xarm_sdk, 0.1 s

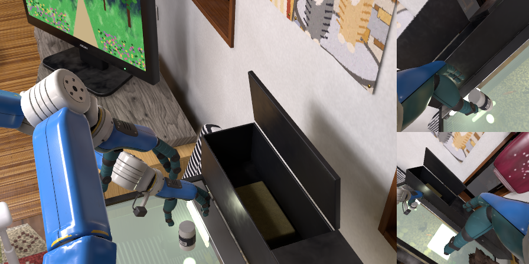R 449 -153 497, 0 0 -100, 100 0 0, 96, tips 15 -12 123, 21 106 124, 4 106 125. L 607 62 113, 15 -2 -99, -99 6 -15, 72, tips 15 -3 125, 21 -91 126, 4 -91 125. Camera 323 -806 1135, 26 73 -63, 94 -35 -1
right.set_servo_cartesian([449.1, -153.2, 497.1, -179.9, 0.1, 90.0])
right.set_gripper_position(850)
right.move_thumb(15.0, -12.0, 123.1)
right.move_index(21.2, 105.6, 124.3)
right.move_middle(4.0, 106.3, 125.3)
left.set_servo_cartesian([606.5, 61.8, 112.9, -171.6, -0.4, -93.7])
left.set_gripper_position(641)
left.move_thumb(15.3, -3.1, 124.9)
left.move_index(21.1, -90.6, 125.7)
left.move_middle(4.2, -90.5, 125.3)

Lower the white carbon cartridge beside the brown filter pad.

right.set_servo_cartesian([449.0, -153.3, 497.2, -179.9, 0.1, 90.0])
left.set_servo_cartesian([605.1, 61.9, 101.2, -172.0, 0.2, -94.3])
left.set_gripper_position(611)
left.move_thumb(15.3, -5.1, 124.9)
left.move_index(21.1, -86.6, 125.7)
left.move_middle(4.2, -85.5, 125.3)
